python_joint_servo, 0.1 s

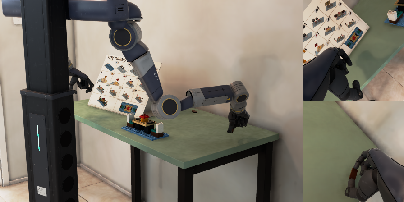R joints 67 33 -32 64 51 -74 -48, 474 -466 798, -2 17 -99, 99 15 0, 16, tips 17 25 106, 18 67 108, 6 45 66, -10 41 60, -22 41 54. L joints 22 7 15 113 35 -104 -59, 382 289 888, 0 0 -100, -82 57 0, 25, tips 16 -19 106, 17 -75 108, 6 -43 74, -10 -40 66, -21 -39 60. Torso joints 608. Base. Camera -1294 -1235 1413, 81 54 -24, 55 -83 -1
right.servo_j([1.166, 0.576, -0.561, 1.115, 0.886, -1.291, -0.837])
right.gripper.move(0.016)
right.move_thumb(0.017, 0.025, 0.106)
right.move_index(0.018, 0.067, 0.108)
right.move_middle(0.006, 0.045, 0.066)
right.move_ring(-0.010, 0.041, 0.060)
right.move_little(-0.022, 0.041, 0.054)
left.servo_j([0.385, 0.127, 0.266, 1.971, 0.602, -1.820, -1.027])
left.gripper.move(0.025)
left.move_thumb(0.016, -0.019, 0.106)
left.move_index(0.017, -0.075, 0.108)
left.move_middle(0.006, -0.043, 0.074)
left.move_ring(-0.010, -0.040, 0.066)
left.move_little(-0.021, -0.039, 0.060)
torso.move(0.608)
base.move(0.000, 0.000, 0.000)

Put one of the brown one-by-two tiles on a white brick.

right.servo_j([1.133, 0.486, -0.582, 1.314, 0.789, -1.307, -0.648])
right.gripper.move(0.012)
right.move_thumb(0.017, 0.027, 0.105)
right.move_index(0.018, 0.063, 0.106)
right.move_little(-0.021, 0.040, 0.055)
left.move_thumb(0.016, -0.019, 0.107)
